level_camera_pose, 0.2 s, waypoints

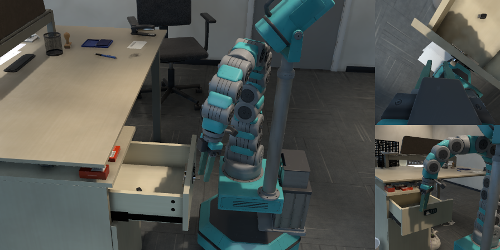R 67 802 1085, -15 99 -6, -41 0 91, 29. Camera 1450, 1 49 87, 100 -2 0
R517700521485599494459500591029

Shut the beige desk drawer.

R516708521486599493458500591029
